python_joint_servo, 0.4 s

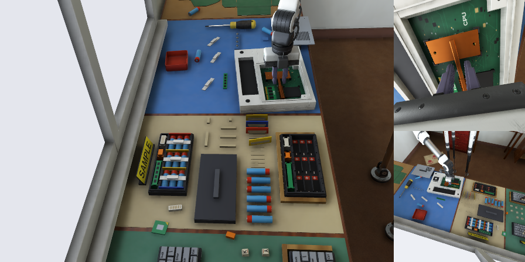R joints 41 105 -117 113 -85 60 -27, 682 67 797, 0 0 -100, -100 -7 0, 21. Torso joints 638. Base. Camera 813 1228 1679, 11 -71 -69, -99 -7 -8
arm.servo_j([0.717, 1.840, -2.036, 1.971, -1.486, 1.041, -0.471])
arm.gripper.move(0.021)
torso.move(0.638)
base.move(0.000, 0.000, 0.000)

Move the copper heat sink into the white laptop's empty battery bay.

arm.servo_j([0.713, 1.839, -2.037, 1.967, -1.482, 1.045, -0.472])
arm.gripper.move(0.000)
